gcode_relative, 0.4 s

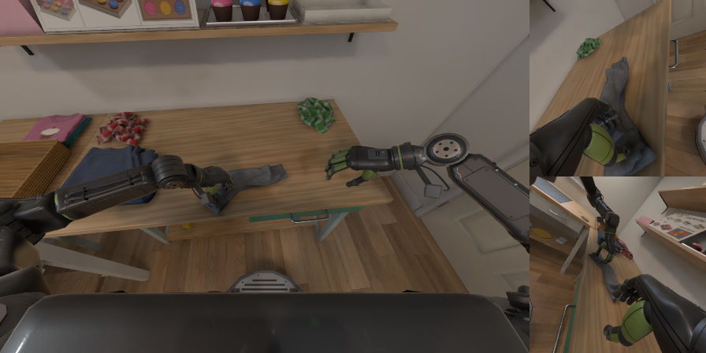R 389 -222 993, 9 29 -95, 27 91 31, 52, tips 15 13 124, 21 80 125, 4 81 126, -12 81 122, -28 82 109. L 401 147 889, -5 5 -100, -74 67 7, 38, tips 15 -20 125, 21 -73 125, 4 -73 125, -12 -74 122, -28 -76 109. Base. Head 0 54. Camera 95 -1 1419, 58 0 -81, 0 -100 0

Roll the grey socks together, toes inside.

T1 G91 G1 X0.0 Y0.0 Z0.0 A0.0 B0.0 C0.0 S51.9
T2 G91 G1 X-0.1 Y0.1 Z12.6 A-2.3 B-2.7 C0.0 S49.6
T2 M100 (thumb) 0.0 5.5 0.4
T2 M100 (index) 0.0 -6.2 1.0
T2 M100 (middle) -0.2 -5.4 1.1
T2 M100 (ring) 0.0 -5.9 0.0
T2 M100 (little) 0.4 -6.5 -0.2
